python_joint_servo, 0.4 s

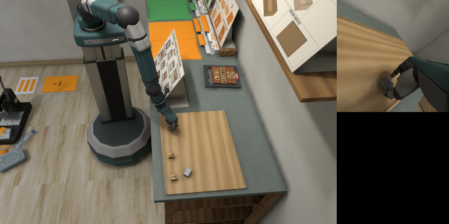R joints -33 70 92 -19 3, 546 334 45, -2 3 -100, 87 50 0, 23, tips 15 20 125, 15 73 125, 6 44 75. Torso joints 855. Base. Camera 1360 152 1172, -62 13 -77, 19 98 0
arm.servo_j([-0.572, 1.223, 1.611, -0.340, 0.061])
arm.gripper.move(0.023)
arm.move_thumb(0.015, 0.020, 0.125)
arm.move_index(0.015, 0.073, 0.125)
arm.move_middle(0.006, 0.044, 0.075)
torso.move(0.855)
base.move(0.000, 0.000, 0.000)

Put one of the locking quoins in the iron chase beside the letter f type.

arm.servo_j([-0.573, 1.256, 1.585, -0.348, 0.061])
arm.gripper.move(0.022)
arm.move_thumb(0.015, 0.023, 0.125)
arm.move_index(0.015, 0.071, 0.125)
arm.move_middle(0.005, 0.044, 0.074)
